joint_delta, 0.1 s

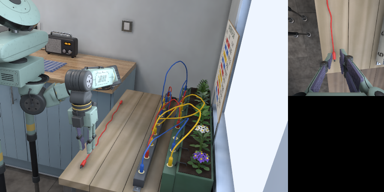R joints -16 110 68 105 -110 -106 2, 574 -278 70, 10 2 -99, 99 -11 10, 22. Torso joints 573. Base. Camera 849 -1045 628, -11 91 -40, 98 16 10

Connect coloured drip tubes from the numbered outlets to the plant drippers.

R503480515483469512453500 B500500500
